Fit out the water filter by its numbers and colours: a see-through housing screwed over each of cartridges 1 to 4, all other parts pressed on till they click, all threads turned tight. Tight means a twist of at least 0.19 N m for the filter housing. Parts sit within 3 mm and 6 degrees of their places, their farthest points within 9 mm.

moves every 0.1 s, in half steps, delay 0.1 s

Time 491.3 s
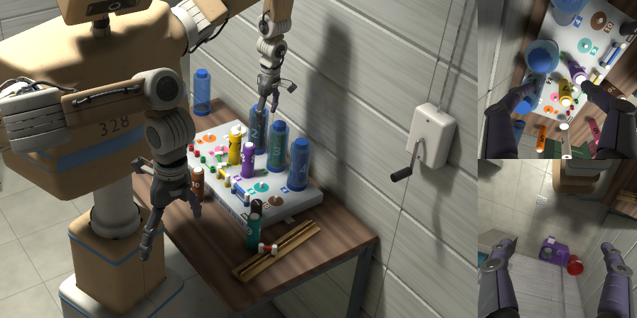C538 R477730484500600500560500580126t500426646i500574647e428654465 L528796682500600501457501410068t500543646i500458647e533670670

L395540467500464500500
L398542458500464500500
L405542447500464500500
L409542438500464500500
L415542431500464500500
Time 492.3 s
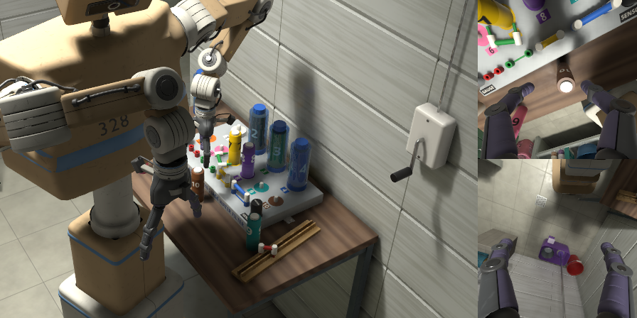C538 R477729484500600500560500580126t500426646i500574647e428654465 L484817656499600500520500402068t500543646i500458647e514708690

L487510488501486498500
L493502496
hold
hold
L498508499t500494500i500506500
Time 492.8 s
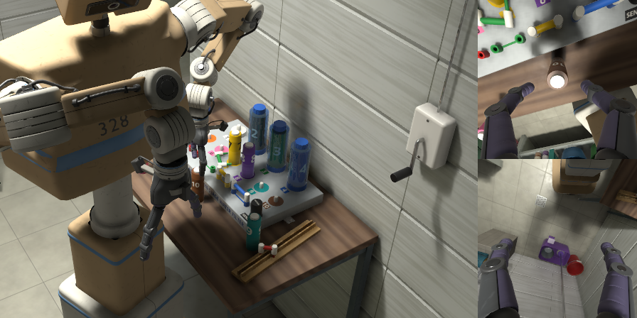C538 R477730484500600500560500580126t500426646i500574647e428654465 L481820652500600500530500405068t500543646i500458647e509715690

L498518499t500488500i500512500
L498526499t500488500i500512500
L496528501t500488500i500512500
L496532499i500508500
L498532499t500493498i500511497
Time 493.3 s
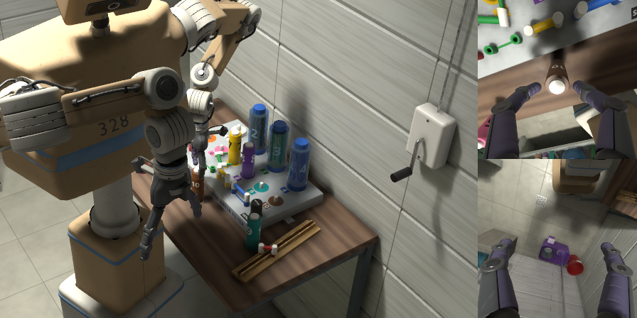C538 R477730484500600500560500580126t500426646i500574647e428654465 L481825652500600500530500405043t500529646i500470647e508718690

L498524501t500484495i500524492
L498510501t500475490i500536484
Lt500474489i500537483
hold
hold
L498500501t500475490
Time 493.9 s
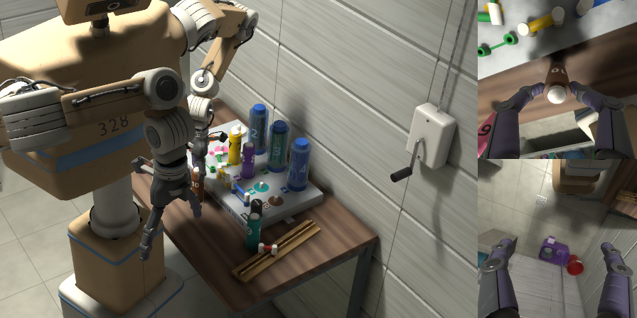C538 R477730484500600500560500580126t500426646i500574647e428654465 L481830652500600500530500405031t500524645i500475645e506721689

L498486501
L502468501500498500500
L509442498500486500500
L518422495500472500500
L536414491498464499500
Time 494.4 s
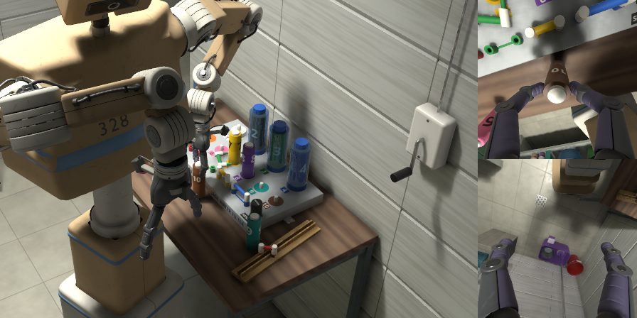C538 R477729484500600500560500580126t500426646i500574647e428654465 L482822652500600500536500407032t500524645i500475645e509717690

L555422488498464499500
L575438485500464500500
L587454484500462500500
L595472486500462500500
L597484487502462501500
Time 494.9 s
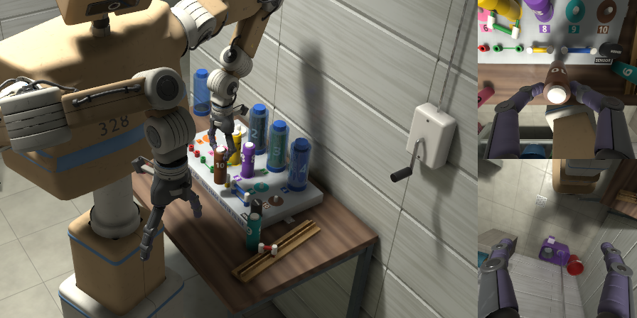C538 R477730484500600500560500580126t500426646i500574647e428654465 L500807648500600499564499423032t500524645i500475645e523697686

L597494487502462501500
L599500486502460501500
L599508486500462500500
L595512485500462500500
L587516486501462498500
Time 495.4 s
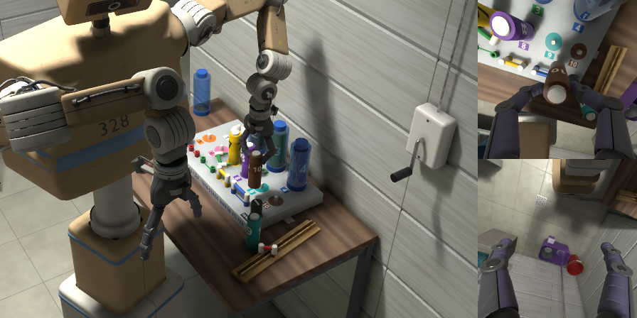C538 R477729484500600500560500580126t500426646i500574647e428654465 L526808645500600499585500448031t500524645i500475645e525696684

L570520488501464498500
L546522492501470498500
L522518494501476498500
L505510497
L500502500500496500500
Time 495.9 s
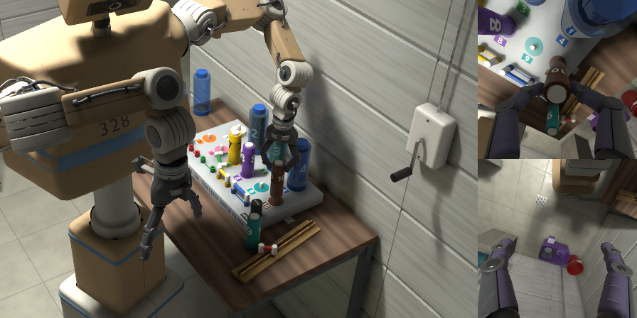C538 R477729484500600500560500580126t500426646i500574647e428654465 L540813642500600499596500473031t500524645i500475645e524708682

hold
hold
L496506501501500498500t500470487i500542478
L494518500t500462479i500553465
L494526500t500461477i500554463
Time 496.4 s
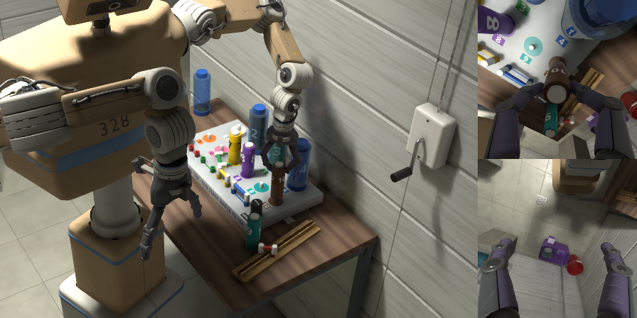C538 R477729484500600500560500580126t500426646i500574647e428654465 L540815642500600500596500474031t500523645i500475645e524710682

L496528501t500461477
L498526501
L496524499
L496522499
L496528501
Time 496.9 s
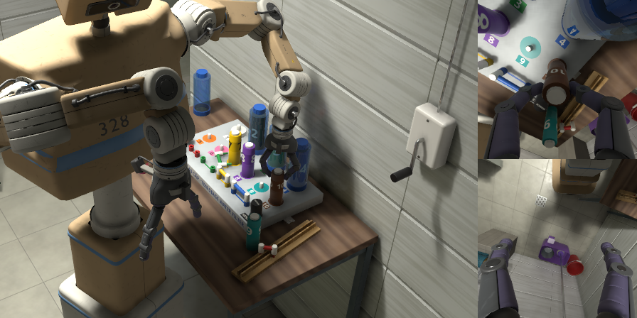C538 R477729484500600500560500580126t500426646i500574647e428654465 L540821642500600500596500474030t500522644i500475645e523715681

L494528500
R501498502 L494524500
L492508500
L492494500
L494494500
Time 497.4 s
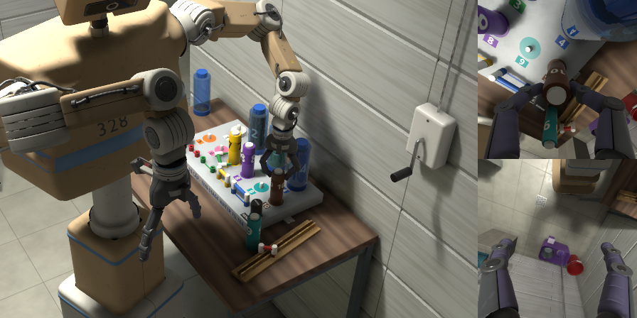C538 R477730484500600500560500580126t500426646i500574647e428654465 L540821642500600500596500474030t500523644i500475644e523716681

hold
L492494498
hold
hold
L494492498
hold
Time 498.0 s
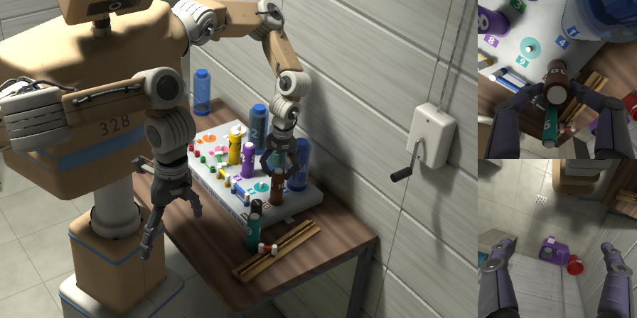C538 R478729484500600500560500580126t500426646i500574647e428654465 L540821642500600500596500474030t500523644i500476644e523715681

hold
L494494498t500469485i500544476
L494496498t500489496i500517495
Lt500501500i500499500
L493494496t500503500i500497500
L490490485t500503500i500495500
L484486469500498500500t500512501i500486501
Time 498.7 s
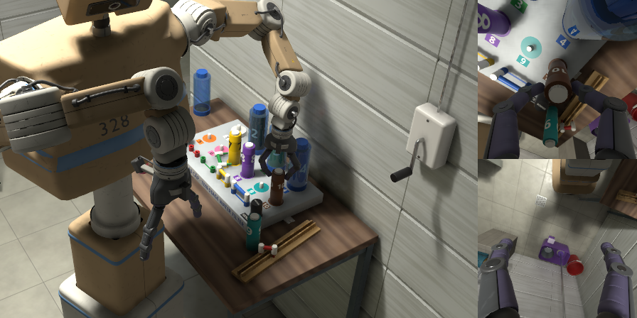C538 R477729484500600500560500580126t500426646i500574647e428654465 L540820642500600500596500474037t500528645i500474645e523715681

L473486445500486500500t500514501i500488501
L468490429500472500500t500511501i500491501
L462494417500464500500t500503501
L460494412500462500500e509568442
L460496410500464500500t500499500e523554430
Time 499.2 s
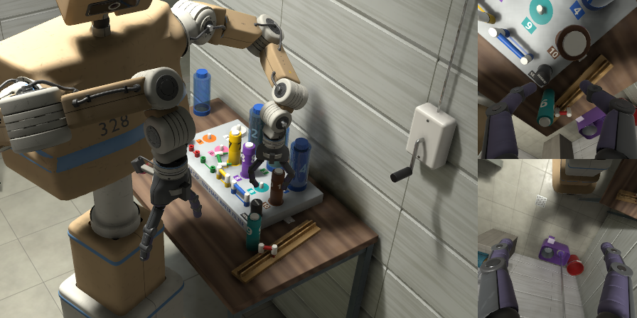C538 R477729484500600500560500580126t500426646i500574647e428654465 L532818626500600499600500493063t500541646i500461646e523725676

L460498412502464501500e532542422
L462500419502462501500e530534419
L468504429500462500500e526526426
L476506450500468500500e521516446
L483506471500476500500e514506462
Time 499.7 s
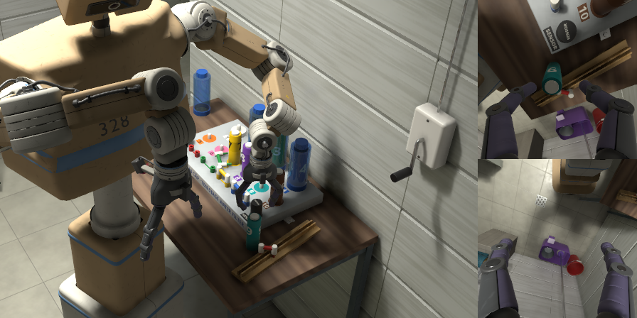C538 R477730484500600500560500580126t500426646i500574647e428654465 L524819605500600500597500525062t500540646i500461646e529735658

L490504485500486500500
hold
hold
hold
hold
L498520501t500494500i500506500e501500498
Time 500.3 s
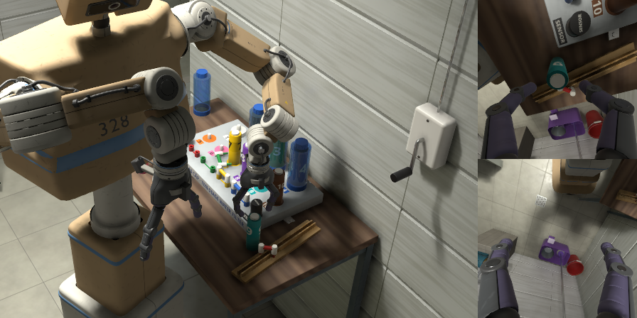C538 R477729484500600500560500580126t500426646i500574647e428654465 L522820602500600500595500533062t500540646i500461646e531736653

L498542501t500488500i500512500e499504496
L498548501t500488500i500512500
L498540499t500488500i500512500
L498522499t500496499i500505499
L498508499t500489496i500516495
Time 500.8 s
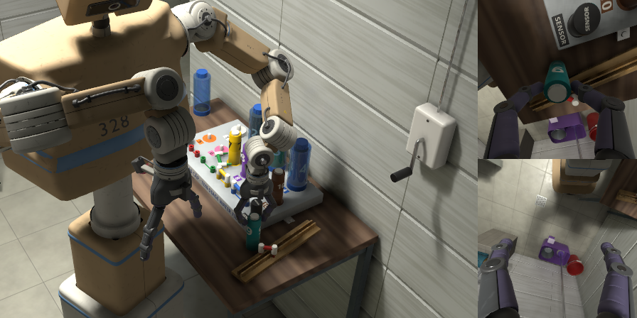C538 R477729484500600500560500580126t500426646i500574647e428654465 L523830602500600500595500533035t500526646i500474646e530738652

Lt500480492i500529488
L498500501t500474489i500536483
Lt500475490
L496496501t500474490i500536484
L496482501t500475490
L498464501500498500500i500536483
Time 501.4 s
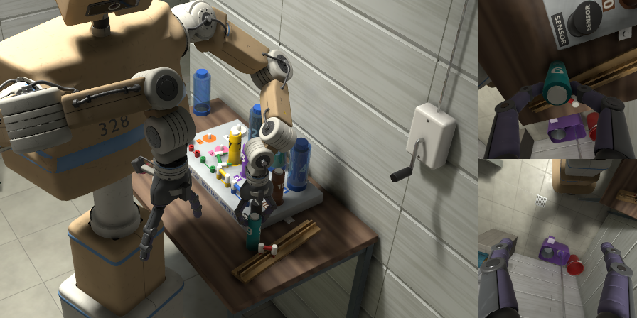C538 R477730484500600500560500580126t500426646i500574647e428654465 L522831603500600500595500533031t500524645i500476645e529738653

L500438506500484500500
L501418513500472500500e532456505
L501408525500464500500e542432512
L505410543502462501500e539418525
L505424566502462501500e522412549
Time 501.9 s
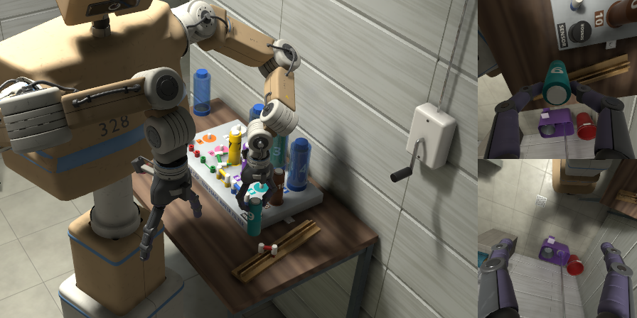C538 R477730484500600500560500580126t500426646i500574647e428654465 L523815605500600499588500547031t500524645i500475645e535730655

L507442583502462501500e497418574
L507464595500462500500e473424590
L509486598499464502500
L510502602499464502500
L510508600500464500500
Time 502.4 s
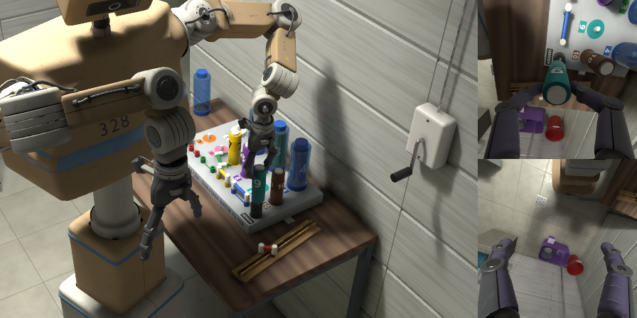C538 R477730484500600500560500580126t500426646i500574647e428654465 L525804626500600500568500574031t500524645i500475645e532709674

L511514598501464498500
L511516596501464498500
L509522588500464500500
L505526572500464500500
L502526546501470498500
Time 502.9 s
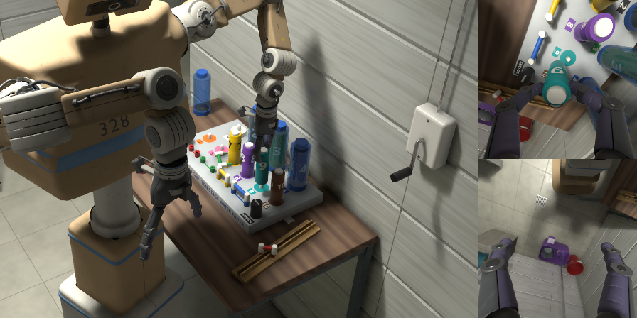C538 R477729484500600500560500580126t500426646i500574647e428654465 L529809651500600500540500591031t500524645i500475645e523694686

L499522527501476498500
L498512508500486500500
L496502501500494500500
hold
hold
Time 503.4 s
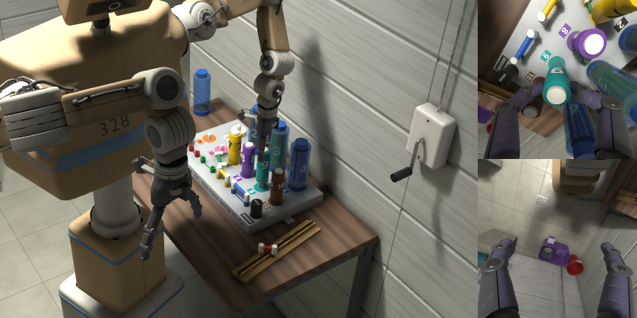C538 R477730484500600500560500580126t500426646i500574647e428654465 L530814658500600500523500597031t500524645i500475645e522695686

L498506499t500471487i500543477
L499518498t500462479i500553464
L497526497t500461478i500554462
L496526499
L496526499
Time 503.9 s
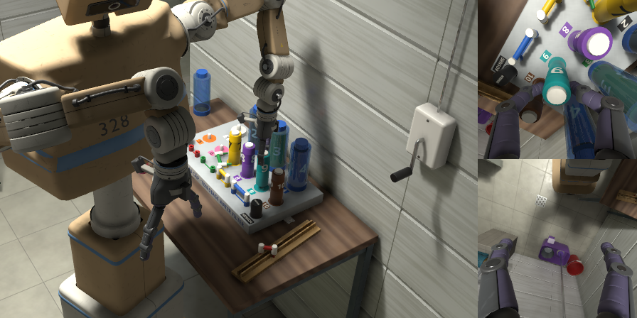C538 R477729484500600500560500580126t500426646i500574647e428654465 L530818657500600500523500597031t500523645i500476645e523698685

L496526501
L498522501
L496522499
L496522499
L498518499
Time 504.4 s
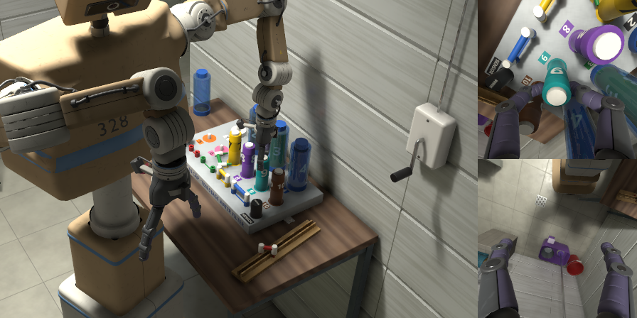C538 R477729484500600500560500580126t500426646i500574647e428654465 L529822658501600500523500597030t500523644i500476644e524702684

L498504499
L498490499
L498488499
hold
hold
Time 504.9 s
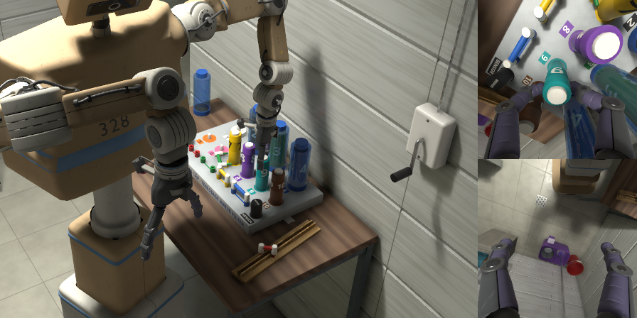C538 R478730484500600500560500580126t500426646i500574647e428654465 L529822658500600500524500597030t500523644i500476645e524701684

hold
L496494499t500468485i500544476
L498496499t500488496i500517495
Lt500501500i500499500
L496492499t500503500i500497500
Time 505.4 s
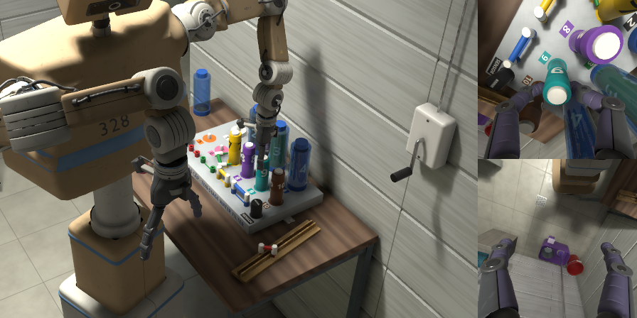C538 R477729484500600500560500580126t500426646i500574647e428654465 L529821658500600500523500597032t500525645i500476645e524701684

L494478498t500504500i500496500
L490460499501500498500t500517500i500483500
L469444498498494485500t500530500i500475501
L445442495495486474500t500523501
L429462493493484471500t500510500
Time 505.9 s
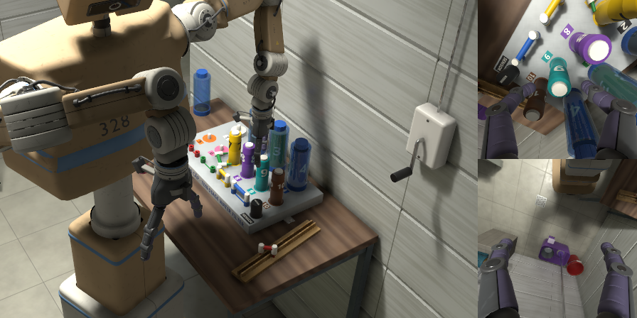C538 R478730484500600500560500580126t500426646i500574647e428654465 L526813657507600499521500598076t500549646i500456647e522695686

L429492493494486476500
L429508493496488478500t500499500
L434516501498488479500i500499500
L433522511498488479500
L433528519500488477500e448636494
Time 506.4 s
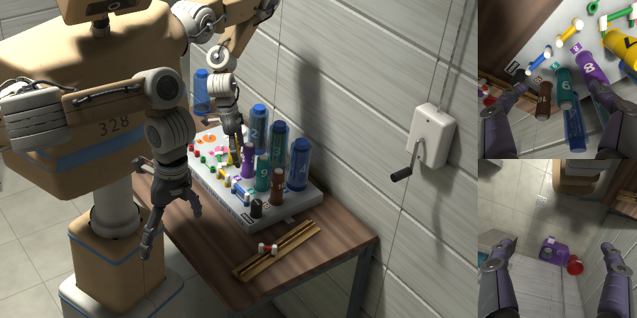C538 R477730484500600500560500580126t500426646i500574647e428654465 L509813656526597497508500600088t500553646i500448646e520702687

L434530528501488475500e419626499
L443532542501488473500e399592512
L456532554499488473500e391552520
L465536569502486471500e384532522
L472540588503482468500e382528514
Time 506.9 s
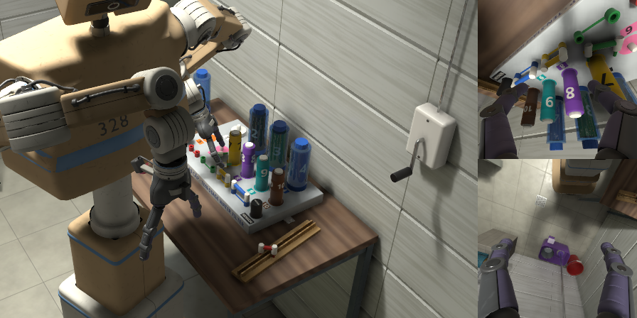C538 R477729484500600500560500580126t500426646i500574647e428654465 L496821667545589501497501600088t500553646i500448647e501726689

L481542592504480464500e384532500
L488546582504480464500e382542483
L490546561506482469500e387546467
L492542537507484473500e403548453
L492528514505488481500e433538455
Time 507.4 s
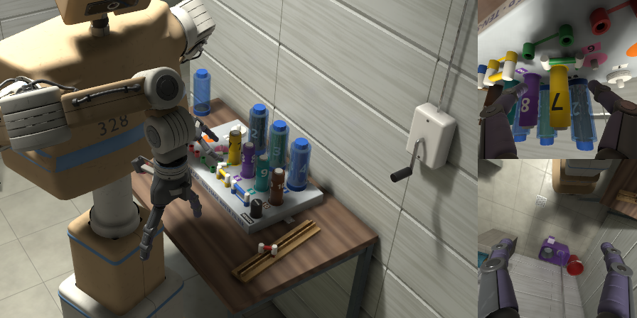C538 R477729484500600500560500580126t500426646i500574647e428654465 L494832687569572513481500598088t500553646i500448647e472735688

L496516501e468522475
hold
hold
hold
hold
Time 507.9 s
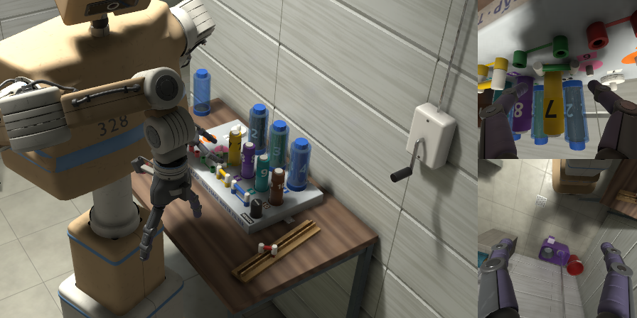C538 R477730484500600500560500580126t500426646i500574647e428654465 L493835688572567516478500597088t500553646i500448647e463740682

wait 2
L501500498
hold
L498498499
hold
L498498499
L502508501500498500500
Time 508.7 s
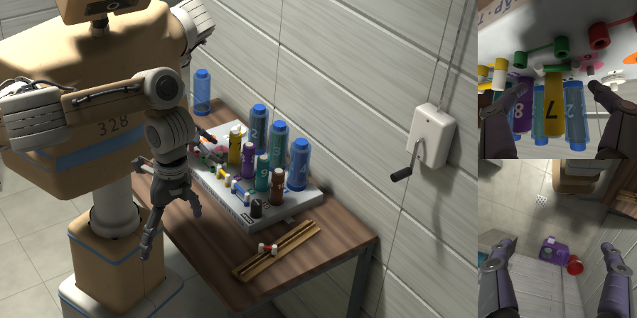C538 R477730484500600500560500580126t500426646i500574647e428654465 L494835688572567516478500597088t500553646i500448647e463740682

L508520502e490510485
L507530504e485516477
L503532503
L502524501
L500514500
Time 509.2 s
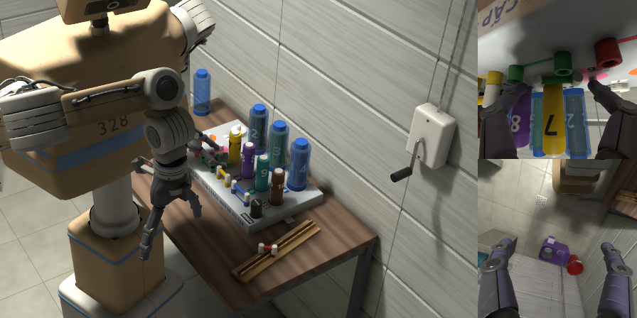C538 R477730484500600500560500580126t500426646i500574647e428654465 L495842688572567517477500597088t500553646i500448647e460744677

hold
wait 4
L498498501
Li500499500
hold
hold
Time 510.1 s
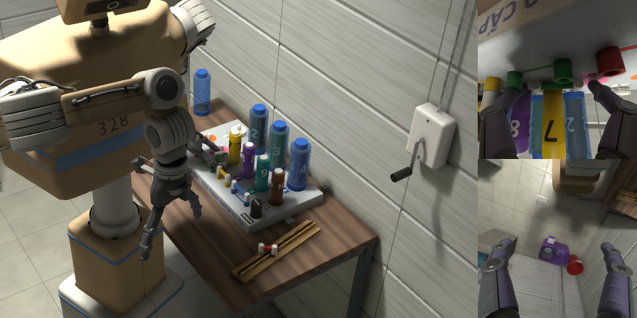C538 R477730484500600500560500580126t500426646i500574647e428654465 L495843688572567517477500597089t500553646i500448646e460745676

Lt500489500i500511500
Lt500496500i500506500
Lt500492500i500513500
Lt500489500i500519499
L499498502t500487499i500520498
Lt500486499i500519498
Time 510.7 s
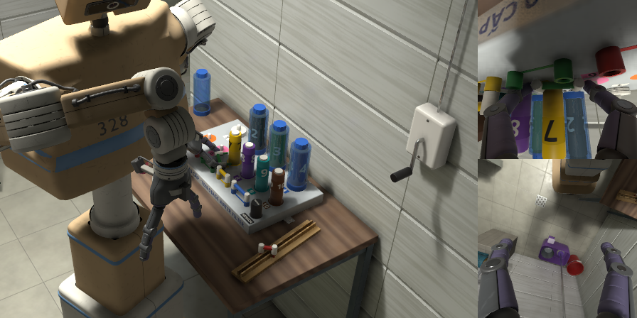C538 R477730484500600500560500580126t500426646i500574647e428654465 L495843688572567517477500597070t500544646i500458647e460745676

Lt500484498i500521497
Lt500484498
hold
Lt500486498i500520497
Lt500487499i500518498
Lt500488499i500517498
L498494499t500489499i500516498
L496488499
L495478496500494500500t500488499i500517498
L491466494499486502500
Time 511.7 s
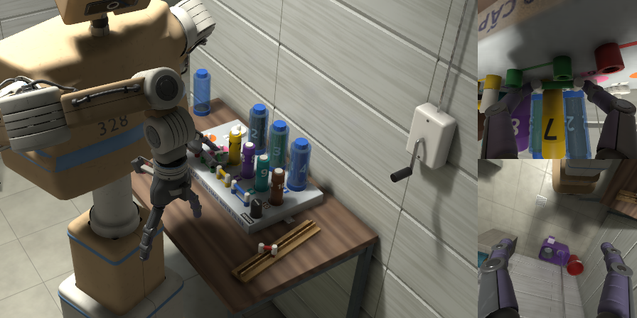C538 R477730484500600500560500580126t500426646i500574647e428654465 L495842688572567517477500597068t500543646i500458647e460745677

L485456488498478506500
L475450479498472508500e497462532
L470452473496470505500e476466520
L467458470496470505500e462476508
L470468473496472505500e463484500
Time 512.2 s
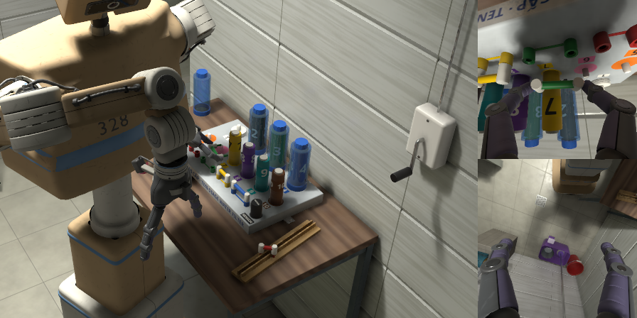C538 R477729484500600500560500580126t500426646i500574647e428654465 L491832685564571530458500591068t500543646i500458647e460736684

L479478480497478503500e471492494
L485488486487472494500e463492490
L491494494465450476500e459490489
L496496499446428462500
L498498501439420457500
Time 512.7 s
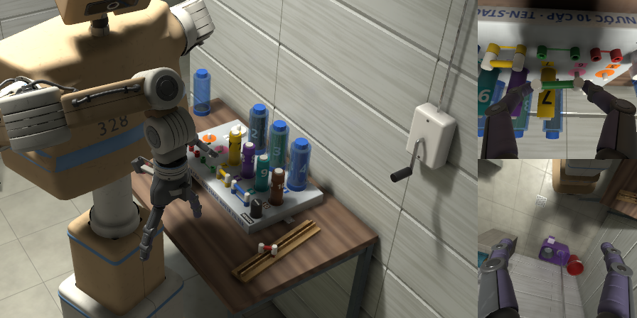C538 R477730484500600500560500580126t500426646i500574647e428654465 L486828681556574538434512574068t500543646i500458647e451733683

L498498499437420456500
L498498499437420456500
L498498499437418458500e486494496
L498498501439420458500
L498498501437418456500
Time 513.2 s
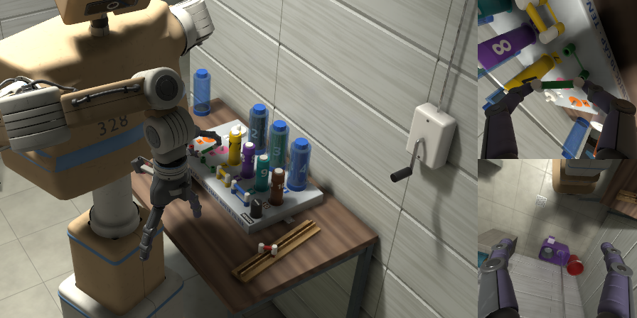C538 R477730484500600500560500580126t500426646i500574647e428654465 L486827681556574538421561496068t500543646i500458647e445731682

L498498501437418456500
L498498499439420458500e480494490
L498498499439420458500
L498498499439420458500
L498498501437418456500
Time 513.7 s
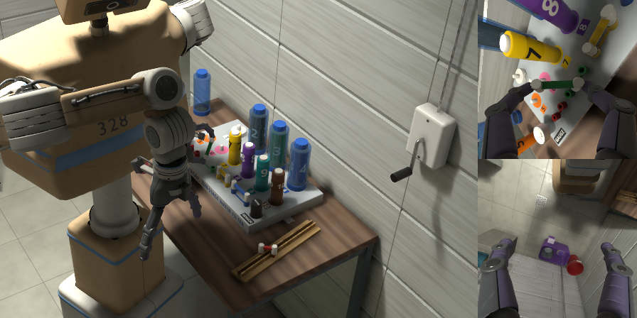C538 R477730484500600500560500580126t500426646i500574647e428654465 L486828681555574538478557421068t500543646i500458647e440729679

L498498501439420457500
L498498501439420458500e479494486
L498500499449434465500
L500508500470462479500
L500516500
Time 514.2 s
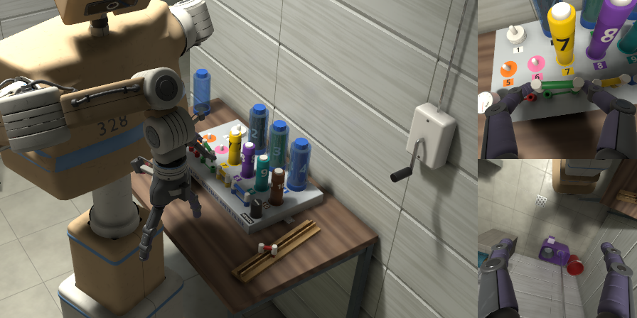C538 R477730484500600500560500580126t500426646i500574647e428654465 L486828681556574538552505414068t500543646i500458647e434727675

L498514501500498500500
L498510499
hold
hold
hold
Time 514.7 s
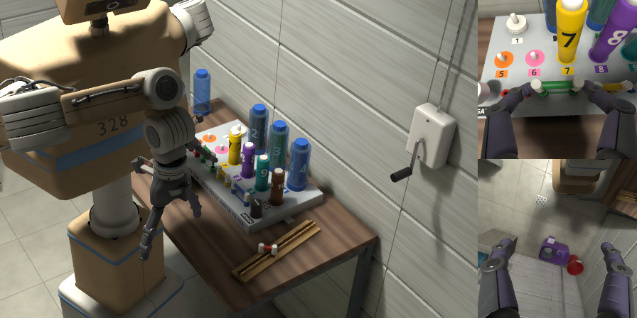C538 R477730484500600500560500580126t500426646i500574647e428654465 L486831681555574538556500417068t500543646i500458647e434730673

L498502501499500502500
L498506501499498504500
L498512499
L498514499499500502500
L498516499
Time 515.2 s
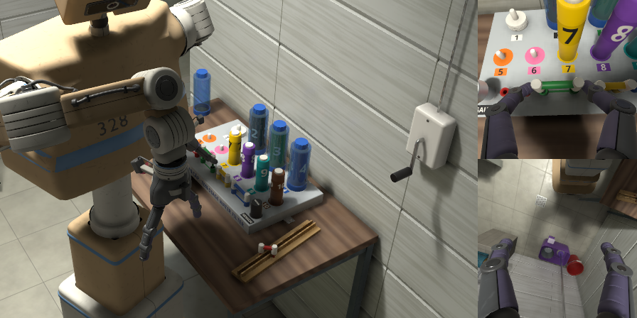C538 R477730484500600500560500580126t500426646i500574647e428654465 L486833680554575538557501418068t500543646i500458647e434731673

L500516500
L498516501
L498510501
L498504501
hold
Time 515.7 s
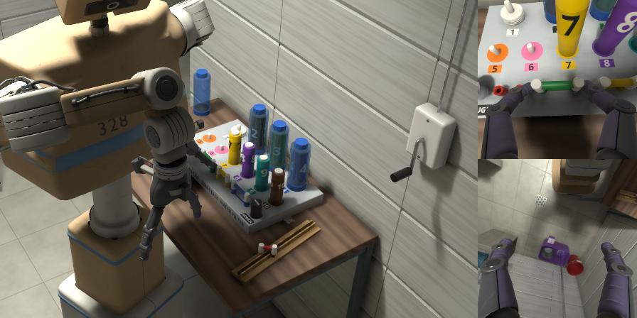C538 R477730484500600500560500580126t500426646i500574647e428654465 L486837680554575538557501418068t500543646i500458647e435734671

Lt500487499i500518498
hold
Lt500490499i500514498
L499500502t500497500i500505500
Lt500501500i500499500
L496496499t500503500i500497500
L494490498t500504500i500496500
